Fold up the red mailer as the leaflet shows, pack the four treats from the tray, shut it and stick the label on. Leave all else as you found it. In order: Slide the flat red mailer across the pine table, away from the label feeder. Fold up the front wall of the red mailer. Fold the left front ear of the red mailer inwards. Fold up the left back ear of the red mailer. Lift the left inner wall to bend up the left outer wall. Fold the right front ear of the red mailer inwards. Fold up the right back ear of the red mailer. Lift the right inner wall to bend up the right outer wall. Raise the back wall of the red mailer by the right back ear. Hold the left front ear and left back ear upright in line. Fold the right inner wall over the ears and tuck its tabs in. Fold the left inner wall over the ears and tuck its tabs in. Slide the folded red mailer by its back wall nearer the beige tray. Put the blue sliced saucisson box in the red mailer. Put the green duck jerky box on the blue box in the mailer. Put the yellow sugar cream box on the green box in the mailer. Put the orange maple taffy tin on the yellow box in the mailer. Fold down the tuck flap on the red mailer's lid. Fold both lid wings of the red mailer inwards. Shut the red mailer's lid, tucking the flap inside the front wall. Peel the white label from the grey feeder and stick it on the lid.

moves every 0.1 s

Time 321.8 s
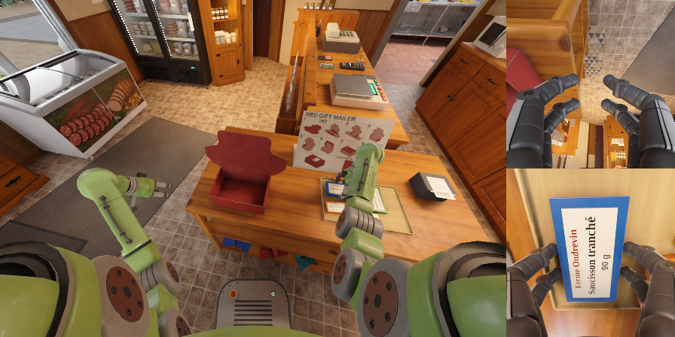C552 R611681359500600500482500402078t519453647i518547646m482547647r482453646e575622291 L405651343515587546403505523030t518523647i518477647m482477647r482523647e439628258 E500552

Rr500502500
Rt500501500i500493500m500493500r500508500
Rt500507500i500487500m500487500r500513500
Rt500509500i500485499m500485499r500516499
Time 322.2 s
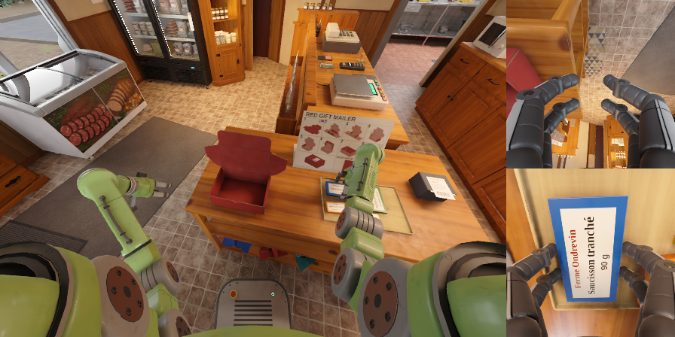C552 R611681359500600500482500402076t519453647i518545647m482545647r482454646e575622291 L405651343515587546403505523030t518523647i518477647m482477647r482523647e439628258 E500552

hold
Rr500516499
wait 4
R499498499
R499495499
R497482498
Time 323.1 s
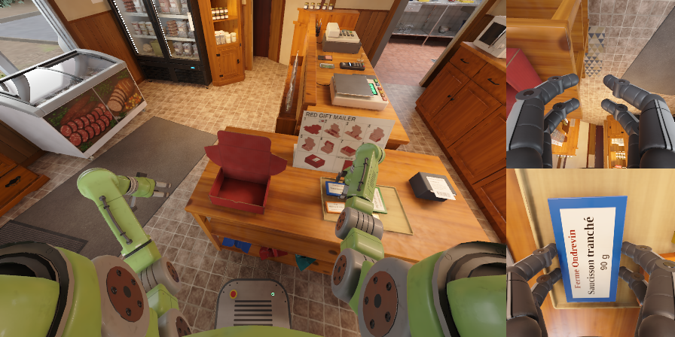C552 R611680359500600500482500402075t519453647i518544646m482544646r482454646e574622291 L405651343515587546403504523030t518523647i518477647m482477647r482523647e439628258 E500552

R491463496
R480453492
R466457487501501500500
R455470482501501500500
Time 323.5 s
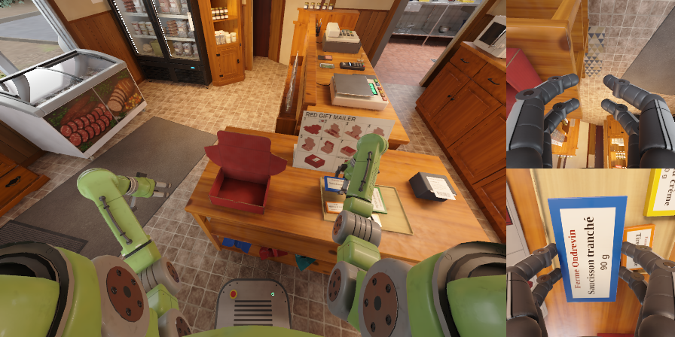C552 R603665356500600501481501402075t519453647i518544646m482544646r482454646e570620287 L405651343515587546403504523030t518523647i518477647m482477647r482523647e439628258 E500552

R449480480502501500500
R447486480502500500500
R447488480502500500500
R446490480501501500500
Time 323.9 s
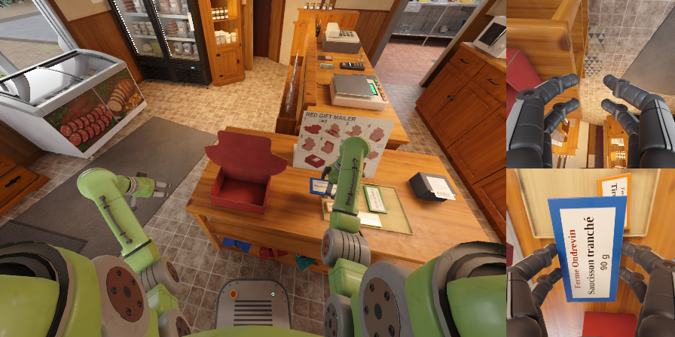C552 R580658348502600505481506402075t519453647i518544646m482544646r482454646e560621276 L405651343515587546403505523030t518523647i518477647m482477647r482523647e439628258 E500552

R446491479501501500500
R445491481502501501500
R445491484502500501500
R444492488502500500500
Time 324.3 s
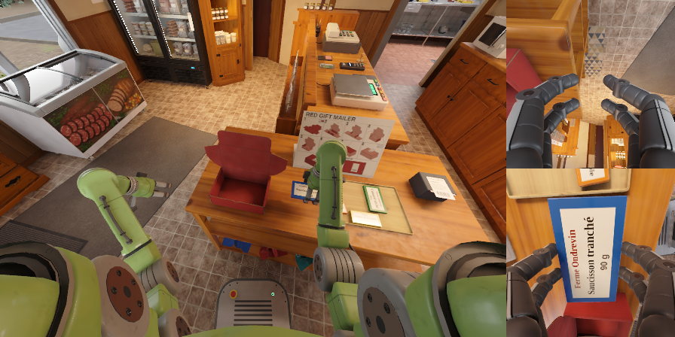C552 R557655341503600508480509402075t519453647i518544646m482544646r482454646e552621265 L405651343515587546403505523030t518523647i518477647m482477647r482523647e439628259 E500552

R443493492
R443495498501501501500
R442497503501501501500
R443497506
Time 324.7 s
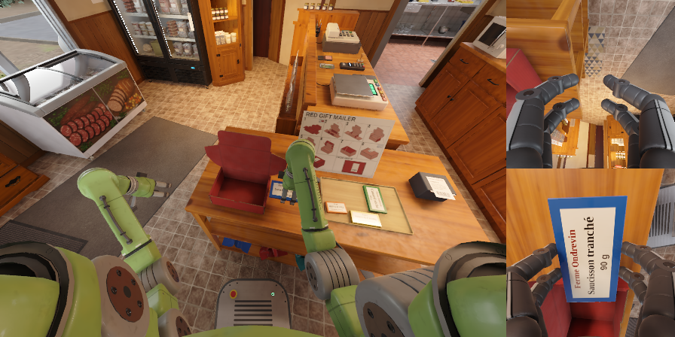C552 R534653341503599510479510403075t519453647i518544646m482544646r482454646e546619264 L405651343515587546403504523030t518523647i518477647m482477647r482523647e439628259 E500552

R443498508501500501500
R444498510502500501500
R445498511
R444497511
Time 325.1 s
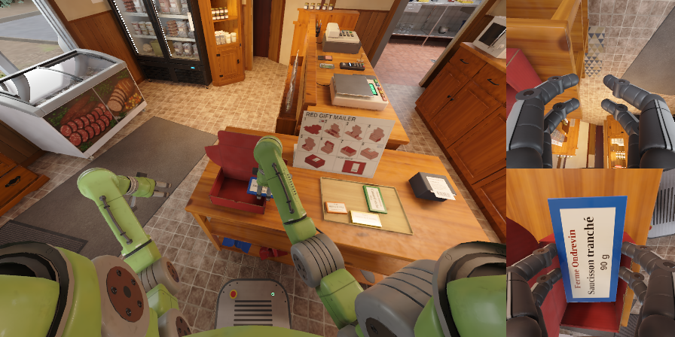C552 R514653345503599511479512403075t519453647i518544646m482544646r482454646e539616271 L405651343515587546403504523030t518523647i518477647m482477647r482523647e439628258 E500552

R444497510501500501500
R444497510502500500500
R445498511
R457498508502500501500
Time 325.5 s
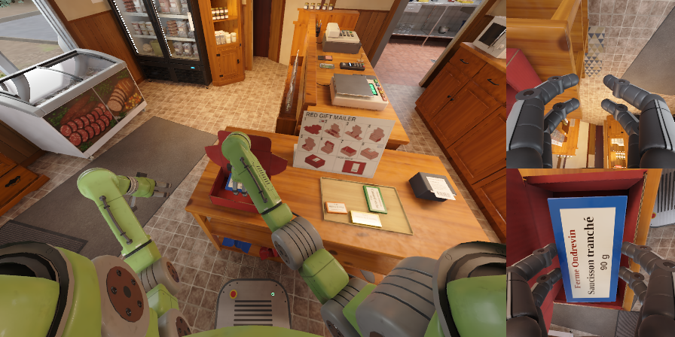C552 R488652351504599512479513403075t519453647i518544646m482544646r482454646e527612279 L405651343515587546403504523030t518523647i518477647m482477647r482523647e439628258 E500552

R478498504
hold
hold
hold
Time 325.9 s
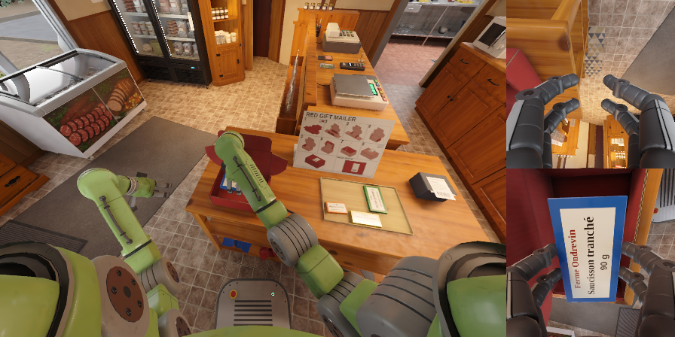C552 R485652351503599514478514403075t519453647i518544646m482544646r482454646e524611281 L405651343515587546403505523030t518523647i518477647m482477647r482523647e439628258 E500552

hold
hold
R501499499
hold
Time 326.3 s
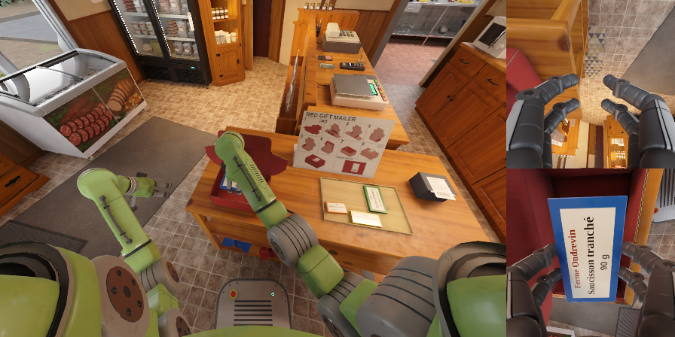C552 R485652351503599514478514403075t519453647i518544646m482544646r482454646e525611281 L405651343515587546403505523030t518523647i518477647m482477647r482523647e440628258 E500552

hold
R502498498
hold
R502502500
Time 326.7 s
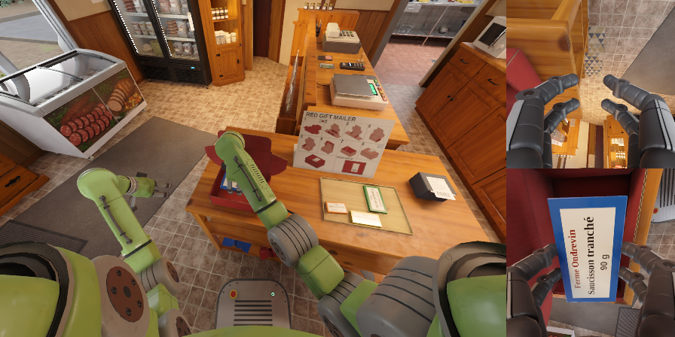C552 R485652351503599514478514403075t519453647i518544646m482544646r482454646e525611281 L405651343515587546403505523030t518523647i518477647m482477647r482523647e439628258 E500552

R503516506497501501500
R505531511494501501500
R505540512492501502500
R504542509493500502500
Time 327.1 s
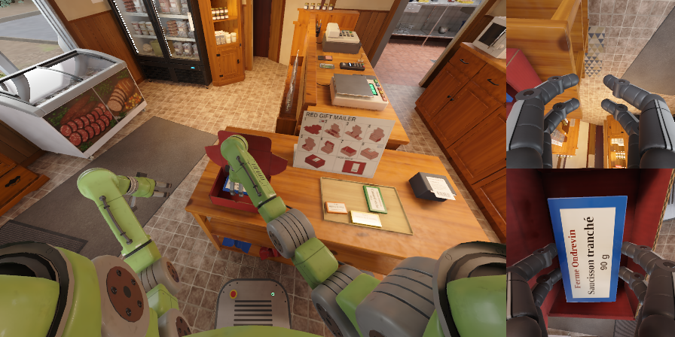C552 R486665355502600504477505403075t519453647i518544646m482544646r482454646e524612285 L405651343515587546403505523030t518523647i518477647m482477647r482523647e439628258 E500552

R503543505495500502500
R502541501497500501500
R501530498
R501517498500500501500
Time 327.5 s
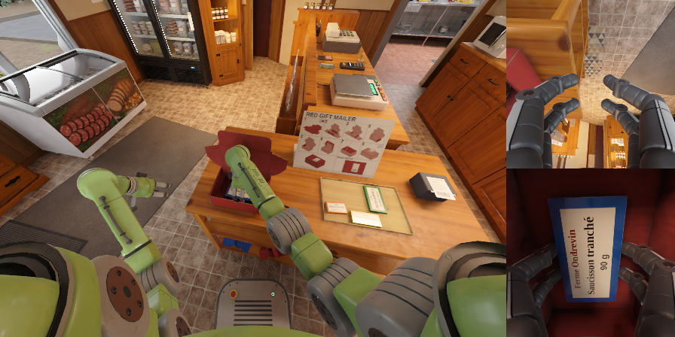C552 R487680356501600500477500403075t519453647i518544646m482544646r482454646e524616288 L405651343515587546403505523030t518523647i518477647m482477647r482523647e439628258 E500552

R501507499
R501504500
hold
R501500499
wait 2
Rt500503500i500494500m500494500r500508500
Rt500499500i500500501m500500501r500500501
Ri500501500m500501500r500499500
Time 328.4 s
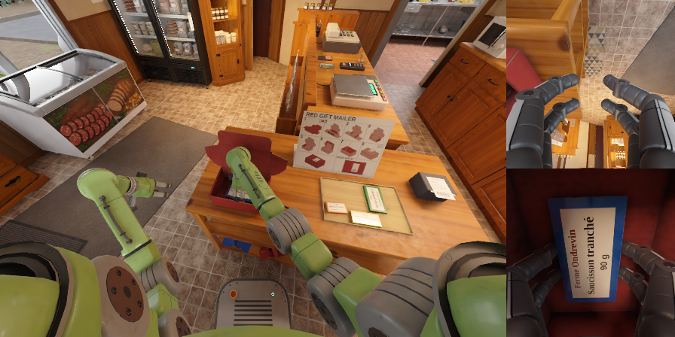C552 R487681356500600500477500403077t519452647i518545647m482545647r482452647e524617289 L405651343515587546403505523030t518523647i518477647m482477647r482523647e439628258 E500552

Rt500498500i500502500m500502500r500499500
Rt500498500i500502500m500502500r500498500
Rt500497500i500503500m500503500r500498500
Rt500494500i500510500m500510500r500493500
Rt500496500i500511500m500511500r500492500
Ri500511500m500511500r500493500
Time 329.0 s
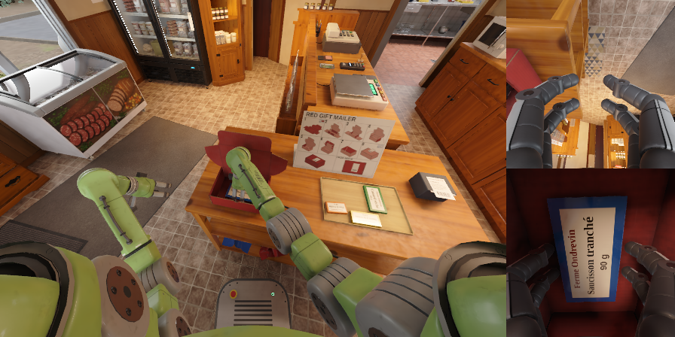C552 R487682356500600500477500403091t519446647i518553647m482553647r482446647e524617289 L405651343515587546403505523030t518523647i518477647m482477647r482523647e439628258 E500552

Ri500507499m500507499
Ri500500499m500501500
Ri500497500m500497500
Rm500496500
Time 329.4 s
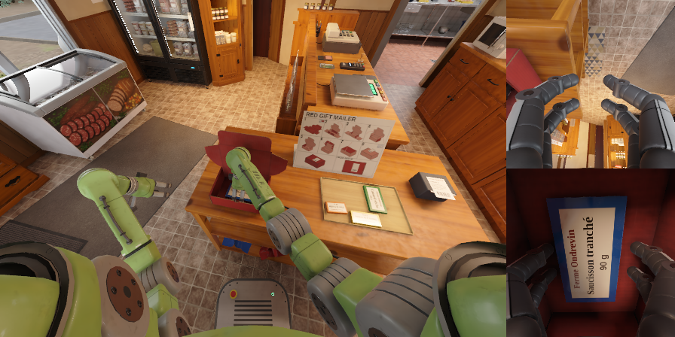C552 R487682356500600500477500403095t519446647i518557646m482558647r482444647e525617288 L405651343515587546403505523030t518523647i518477647m482477647r482523647e439628258 E500552

R501500499
R501498499i500499500m500497500r500500499
R501494499m500499500
R501481499501500500500i500499500r500501500
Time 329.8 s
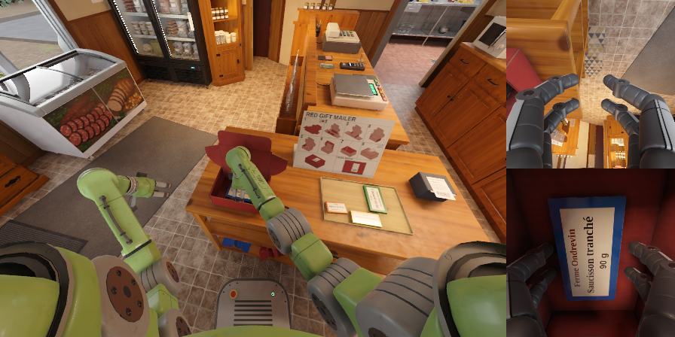C552 R487680356500600500477500403094t519446647i518555646m482555646r482444646e525617288 L405651343515587546403505523030t518523647i518477647m482477647r482523647e439628258 E500552

R501462497504500499500r500502500
R500447495506500498500
R499443490508500498500
R509451486507502498500
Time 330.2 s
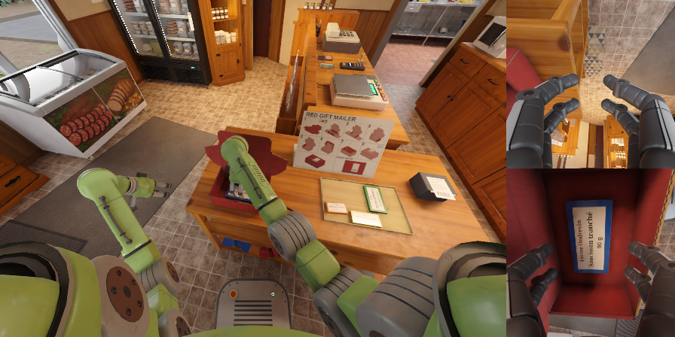C552 R486662354502600508477508403093t519446647i518555646m482555646r482445646e525613284 L405651343515587546403505523030t518523647i518477647m482477647r482523647e439628258 E500552

R528465483505505499500
R545479483502508500500
R553492485500510500500
R556498487499512500500e525507481 Le500499501
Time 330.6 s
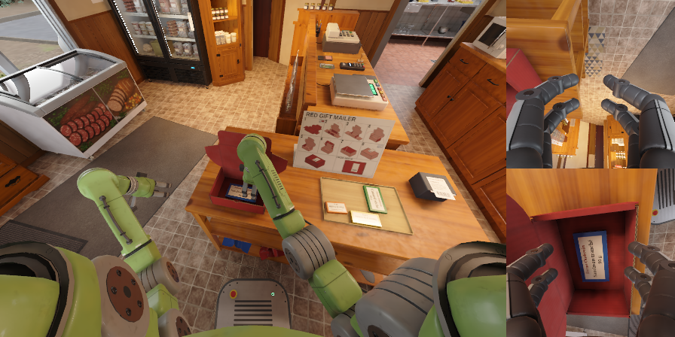C552 R504653348503599513466513407093t519446647i518555646m482555646r482445646e533613275 L405651343515587546403505523030t518523647i518477647m482477647r482523647e439628259 E500552

R557501487499513500500e523506481
R557501487499513501500e522505481
R557501487499513501500e520504482
R557501487498513500500
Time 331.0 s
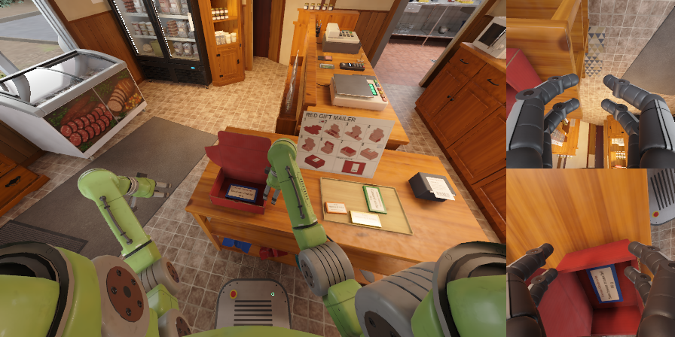C552 R527653343504599511449511415093t519446647i518555646m482555646r482445646e543616266 L405652343515587546403505523030t518523647i518477647m482477647r482523647e439628258 E500552

R557501488498514500500
R557501489499514500500
R557501491499513500500
R556501493499514501500
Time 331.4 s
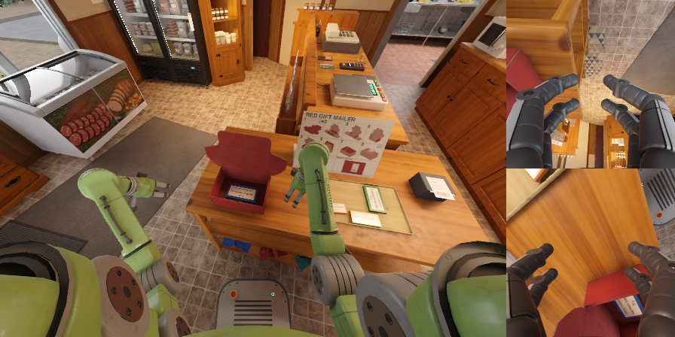C552 R550654339504600509434509426093t519446647i518555646m482555646r482445646e548617261 L405652343515587546403505523030t518523647i518477647m482477647r482523647e439628258 E500552

R556501496499516501500
R557501499499517500500
R557501501499517500500
R557501502499518501500
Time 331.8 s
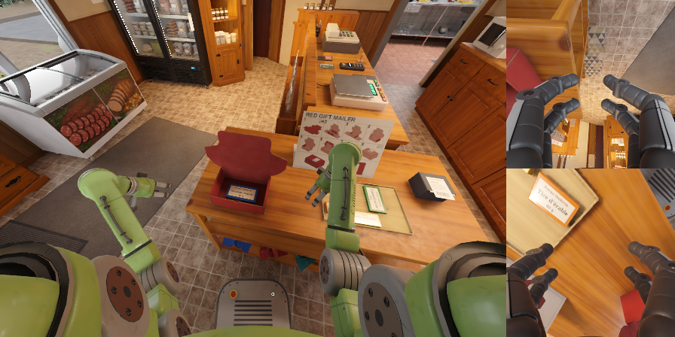C552 R573655339504600506418506443093t519446647i518555646m482555646r482445646e553616263 L405652343515587546403505523030t518523647i518477647m482477647r482523647e439628258 E500552

R557501502499518501500
R557501503499518500500
R557501503499517500500
R557500503500517500500e524498520 Le500499500
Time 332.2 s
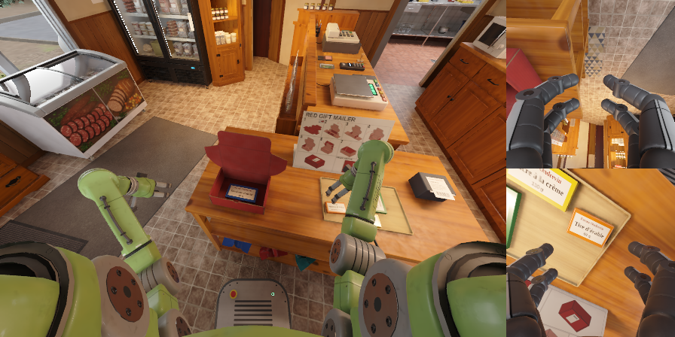C552 R596655340503600503406504466093t519446647i518555646m482555646r482445646e561613270 L405652343515587546403505523030t518523647i518477647m482477647r482523647e439628258 E500552

R557500502500517500500e527497520
R557501502499518501500e529494520
R557500503499518501500
R557500503500518500500
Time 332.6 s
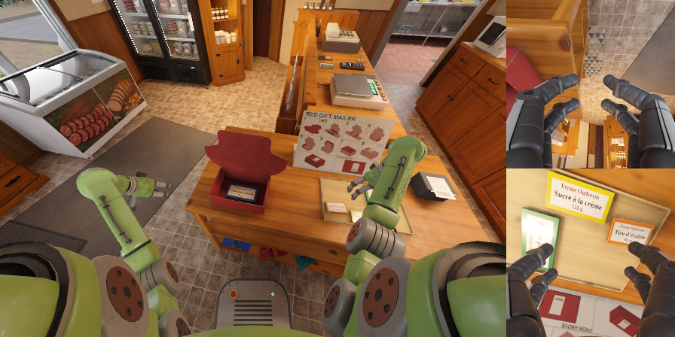C552 R620655341501600501400501490093t519446647i518555646m482555646r482445646e573610278 L405651343515587546403505523030t518523647i518477647m482477647r482523647e439627258 E500552

R556500503500517500500
R556500503499517500500
R556500503499518500500
R544500502500514500500
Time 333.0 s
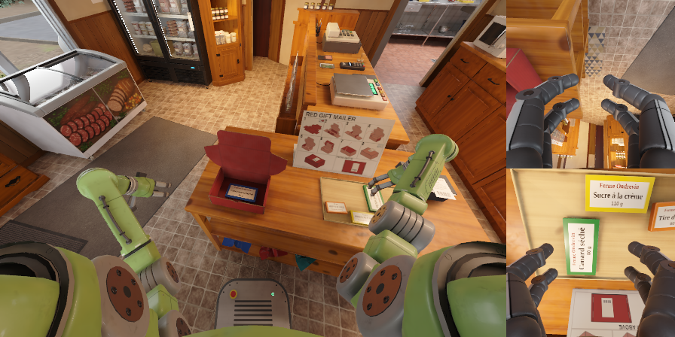C552 R643656341499600499401499515093t519446647i518555646m482555646r482445646e588603286 L405651343515587546403505523030t518523647i518477647m482477647r482523647e439627258 E500552

R523499501501507499500
hold
hold
hold
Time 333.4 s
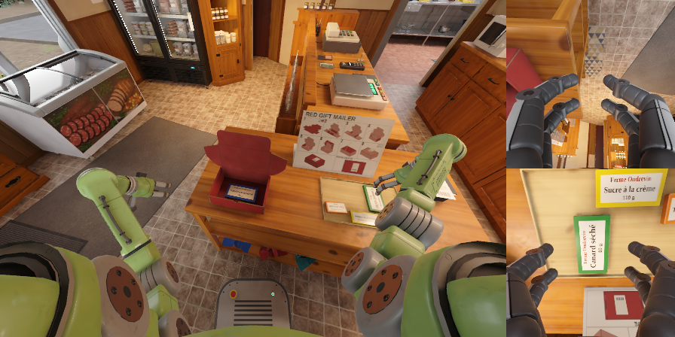C552 R646656342500600500402500518093t519446647i518555646m482555646r482445646e592601287 L405651343515587546403504523030t518523647i518477647m482477647r482523647e439627258 E500552

hold
R499499500
R498499500
R498499500
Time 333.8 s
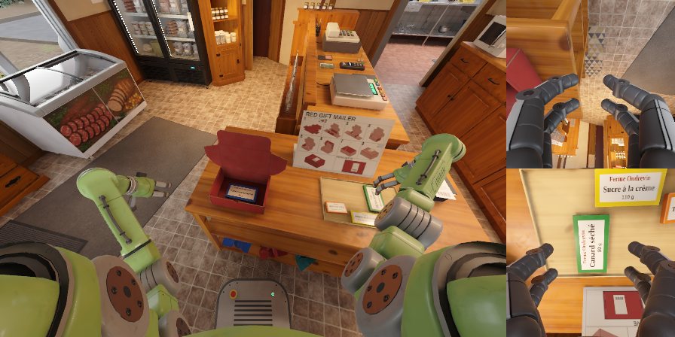C552 R645656342500600500402500518093t519446647i518555646m482555646r482445646e592601287 L405651343515587546403504523030t518523647i518477647m482477647r482523647e439627258 E500552

hold
hold
hold
R500519506i500498500m500498500r500503500
R501539512t500504500i500493501m500492501r500508501
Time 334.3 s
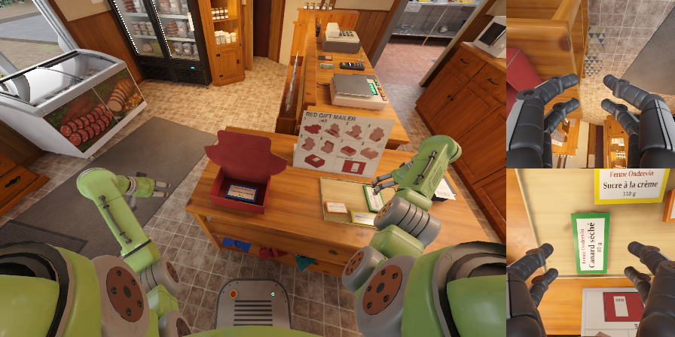C552 R646661344500600500402500518092t519446647i518554646m482554646r482447646e592602288 L405651343515587546403504523030t518523647i518477647m482477647r482523647e439627258 E500552

R501551512t500501499i500498500m500497500r500503500
R501549509t500502500i500497500m500497500r500504500
R500537504t500505500i500492500m500492500r500507500
R499522501t500501500i500501500m500501500r500498500
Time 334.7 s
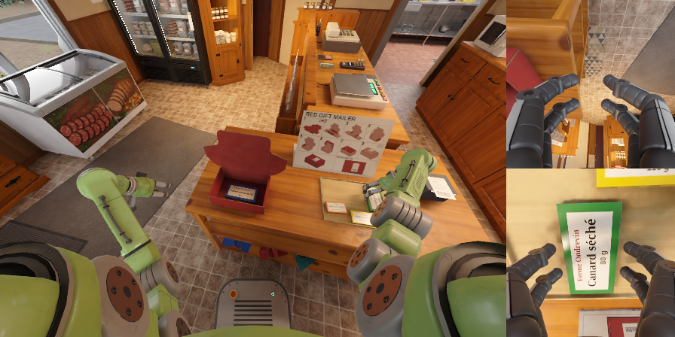C552 R646678347500600499402500518081t519450647i518547647m482547647r482454646e594607291 L405651343515587546403504523030t518523647i518477647m482477647r482523647e439627258 E500552

R499511499i500502500m500503500
R498507498
R499503499
hold
Ri500501500
